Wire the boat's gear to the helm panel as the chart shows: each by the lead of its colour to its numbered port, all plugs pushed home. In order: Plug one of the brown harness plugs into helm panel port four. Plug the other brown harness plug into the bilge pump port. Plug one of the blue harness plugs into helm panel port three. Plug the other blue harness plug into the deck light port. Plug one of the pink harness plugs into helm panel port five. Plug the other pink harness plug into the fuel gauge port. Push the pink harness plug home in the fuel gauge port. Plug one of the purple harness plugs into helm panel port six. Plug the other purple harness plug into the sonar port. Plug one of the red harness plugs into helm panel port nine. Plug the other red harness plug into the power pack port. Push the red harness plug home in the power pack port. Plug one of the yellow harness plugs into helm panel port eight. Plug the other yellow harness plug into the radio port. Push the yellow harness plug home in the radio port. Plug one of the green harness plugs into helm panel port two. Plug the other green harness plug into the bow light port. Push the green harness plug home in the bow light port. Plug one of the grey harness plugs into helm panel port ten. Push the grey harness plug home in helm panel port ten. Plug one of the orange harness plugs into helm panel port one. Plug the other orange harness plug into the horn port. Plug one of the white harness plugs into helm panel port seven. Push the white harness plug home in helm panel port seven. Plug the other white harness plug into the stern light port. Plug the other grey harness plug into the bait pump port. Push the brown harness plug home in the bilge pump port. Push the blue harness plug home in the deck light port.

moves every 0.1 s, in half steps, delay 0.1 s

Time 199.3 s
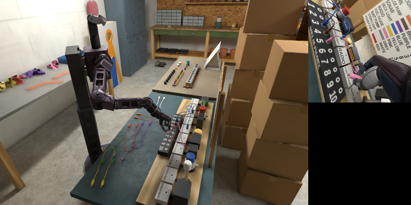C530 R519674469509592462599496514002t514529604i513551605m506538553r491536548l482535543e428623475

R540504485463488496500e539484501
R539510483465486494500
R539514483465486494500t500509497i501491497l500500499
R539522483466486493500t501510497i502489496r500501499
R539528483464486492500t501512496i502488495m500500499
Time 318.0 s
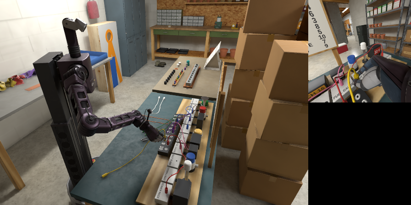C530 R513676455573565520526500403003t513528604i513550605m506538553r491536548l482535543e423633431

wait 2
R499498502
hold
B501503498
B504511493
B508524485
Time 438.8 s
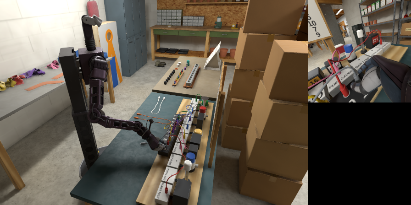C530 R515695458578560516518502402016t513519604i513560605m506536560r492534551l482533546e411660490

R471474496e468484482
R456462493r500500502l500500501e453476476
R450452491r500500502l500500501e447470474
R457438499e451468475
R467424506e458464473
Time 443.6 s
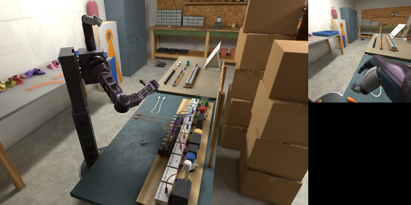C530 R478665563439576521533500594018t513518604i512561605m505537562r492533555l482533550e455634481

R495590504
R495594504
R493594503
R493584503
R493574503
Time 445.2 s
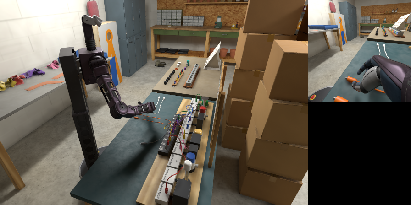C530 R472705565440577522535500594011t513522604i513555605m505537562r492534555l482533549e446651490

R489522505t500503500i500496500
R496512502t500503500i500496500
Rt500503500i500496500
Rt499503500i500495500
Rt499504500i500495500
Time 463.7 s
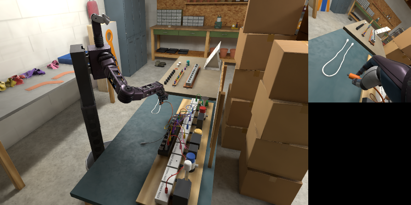C530 R519681564506600497546500589002t515528605i513548606m506538553r492536547l482535543e460629498

R580490522481510464500
R580492522480510466500
R580492522480510466500
R581492524479510468500
R586492524477510467500
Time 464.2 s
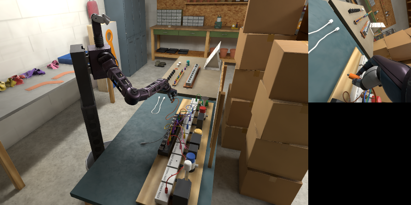C530 R541678568533592479554500584002t515528605i513548606m506538552r492536547l482535542e468638510

R589492524477510467500
R591492523477510467500
R593494525476510468500
R596504527478510469500t500517494
R595518526478508472500
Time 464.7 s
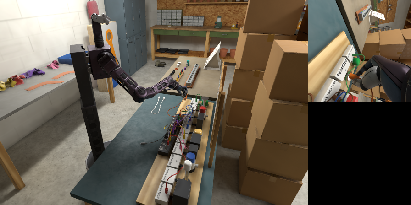C530 R568676574555572457562500579002t515528605i513548606m506538552r492536547l482535542e478644530

R578540521480506476500
R556556518484504481500
R529556511
R513548506
R503532502498500499500
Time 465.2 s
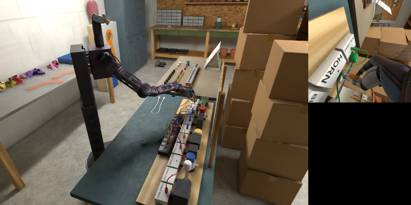C530 R580686577560562450564500577002t515528605i513548606m506538552r492536547l482535542e483646547

R500516500t499515495i503484494
Rt498510497i502489496
Rt498508498i501490497m500500501
Rl500500501
Rt500509497r499500501
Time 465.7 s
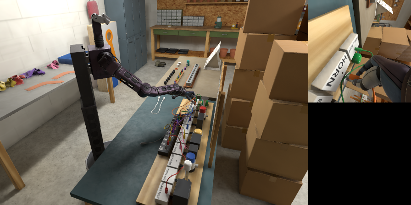C530 R580689577561562450564500577003t513527605i513549606m506538553r492536547l482535543e482647548

hold
hold
hold
hold
R496498499
hold
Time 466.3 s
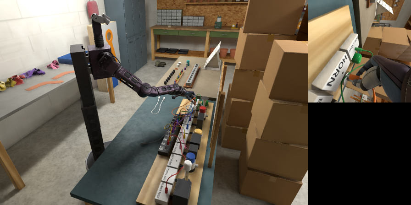C530 R580689577560562450564500577003t513527605i513549606m506538553r491536548l481535543e482647548

hold
hold
R498502503504500501500
R498506506507500500500
R499510504506500502500
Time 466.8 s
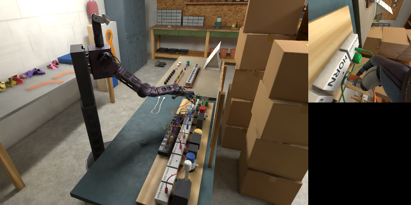C530 R580690577560563451564498577003t513527605i513549606m506538553r491536548l481535543e482647548

R499510502504500501500
R499510502
R496510502
R496508502
R497508500
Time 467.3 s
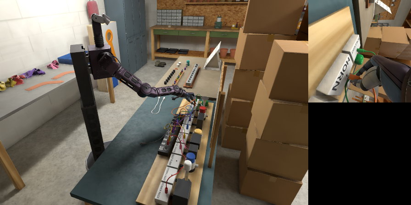C530 R580692577560564452564497577003t513527605i513549606m506538553r491536548l481535543e482647550

hold
hold
Rt502511497i502488496
Rt502513496i502487495r500500499
R497502500t503516495i503483493
R496506499t504524490i505476488
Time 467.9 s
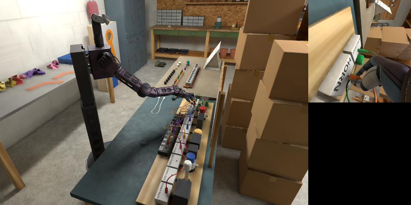C530 R580693577560564452564497577003t513527605i513548606m506538553r491536547l481535543e482647550

R495512497t504529487i506472485
R495516494
R493518493m500500499l500500499
R493520490
R494522488
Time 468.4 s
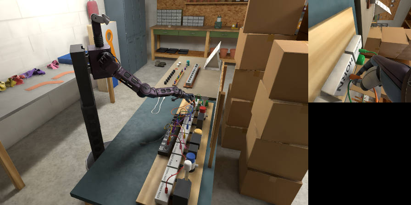C530 R579694577561564453564496577001t512529604i513549606m506538553r491536547l481535543e481648550

R494522488
R494522488t505525488i506470484
hold
hold
R494516491
Rt505523490
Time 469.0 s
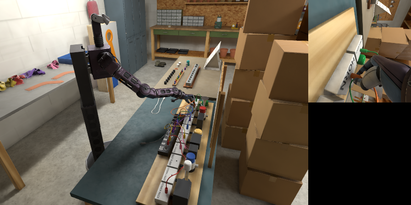C530 R579695576561564453563495577001t512531603i513551606m506538553r491536547l481535543e481649549

R496514492t504517493i505475489
R500506497t501506498i501491497
R503498502t500499500i500501500
R502496504t500497500i500503500
R500496503t500495500i500504500
Rt500489500i500509499m500499504r500500501l501499503
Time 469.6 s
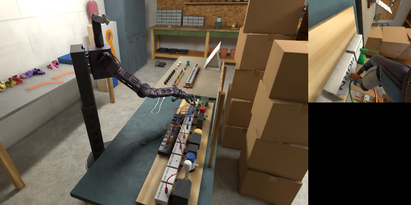C530 R579695576560564453564497577005t513528604i513555606m506538552r491536547l481535543e481648550

Ri500506499r500498505
Rt500494500i500503499m500499506r500499504l501499505
Rt500499501m500500505l500499503
R492492504t500499501i500501500m500500505r500498503
R481478513i500501500r500498503l500500501
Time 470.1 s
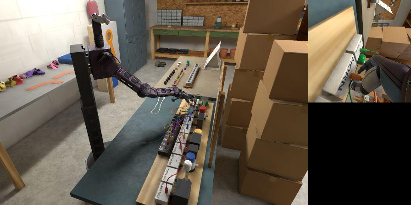C530 R579694577560564452564497577016t512519605i513560605m506537560r491534552l482533547e481648550

R469464522l501500501
R461454531l501500501
R454450531r500501501l501500501
R446448531l500500502e486506471
R439450528r500501501
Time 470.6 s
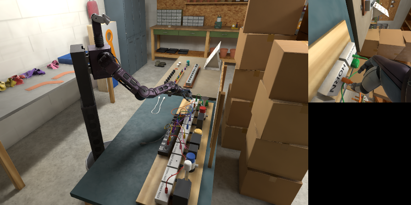C530 R569684583560564453564497577018t512518605i513561605m506537562r491533555l482533549e478651543

R437450526
R449462520
R475478511
R492494504
hold
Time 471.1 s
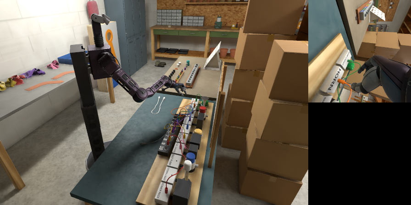C530 R560676587560564452564497577018t512518605i513561605m506537562r491534556l482533550e475652540

hold
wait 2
R498498503502500501500
R493500510507502500500e503498500
R489500519514504500500e504496498
R482500529523508502500e505494496
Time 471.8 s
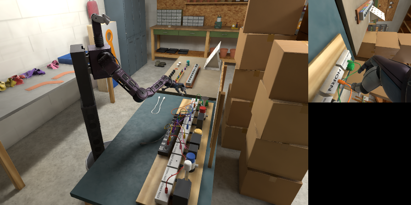C530 R559676589559566454565495576018t512518605i513561605m506537562r491534556l482533550e476652540

R474500536530510502500e505494496
R467502543538510505500e503494495
R461502551544512507500e505492493
R455504556550514509500e507490493
R448508556555516512500e507490493
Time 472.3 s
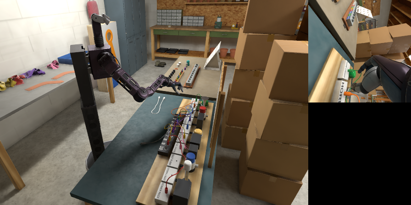C530 R552677600553580472572475565018t512518605i513561605m506537562r491534556l482533550e477650539

R442510557559518517500e506490492
R436512555561518521500e507490490
R431514552561520524500e507490490
R430516546559520527500e505488489
R431514539558522529500e507488490
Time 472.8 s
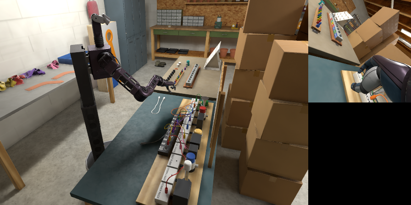C530 R536681615537592511586462534018t512518605i513561605m506537562r491534556l482533550e479647537

R430516533556522532500e505488489
R433516526550522533500e505490489
R437514519546522532500e504488491
R444514514541522532500e504490491
R449512510536520528500e503492492
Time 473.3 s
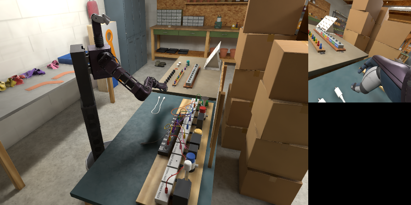C530 R519685623518587546598479501018t512518605i513561605m506537562r491534556l482533550e480645534

R457512506530518524500e503494492
R466508503522516521500e503494495
R474506501516512516500e503494495
R484504501510506510500e502496497
R492502501505502503500
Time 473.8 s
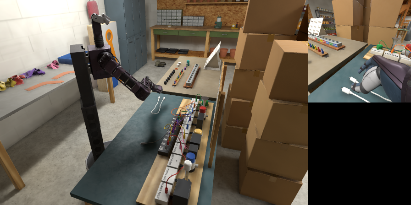C530 R509687624511577563599499485018t512518605i513561605m506537562r491534556l482533550e480644533

hold
hold
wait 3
R500500503
hold
R499500502
